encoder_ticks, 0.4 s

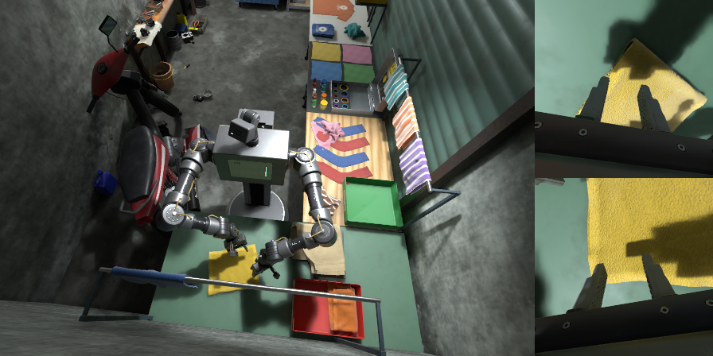R joints 100 9 -125 115 -40 -21 -16, 468 -18 867, 24 31 -92, 43 -88 -19, 47. L joints 92 19 -111 97 -52 -11 22, 572 81 869, 25 -24 -94, 56 -76 34, 38. Torso joints 734. Base. Camera 769 122 2278, -48 -3 -88, -9 100 2
3184,2151,625,3354,1598,1808,1862,47,3096,2266,780,3149,1454,1918,2303,38,734,0,0,2048

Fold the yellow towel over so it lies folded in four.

3193,2060,620,3343,1572,1766,1766,50,3109,2233,752,3078,1455,1962,2158,38,734,0,0,2048
